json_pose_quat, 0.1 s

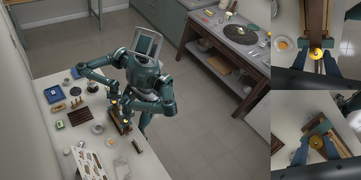R 289 -50 150, 0 0 -100, -70 71 0, 37. L 353 134 149, 0 0 -100, -84 54 0, 37. Base. Camera 981 613 1449, -53 -37 -76, -64 76 9
{"right": {"position": [0.289, -0.050, 0.150], "rotation": [0.003, 0.380, -0.925, 0.001], "gripper": 0.037}, "left": {"position": [0.353, 0.134, 0.149], "rotation": [0.001, 0.482, -0.876, 0.001], "gripper": 0.037}, "base": [0.000, 0.000, 0.000]}

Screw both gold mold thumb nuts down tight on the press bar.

{"right": {"rotation": [0.001, 0.591, -0.807, 0.000]}, "left": {"rotation": [0.000, 0.672, -0.741, 0.001]}}
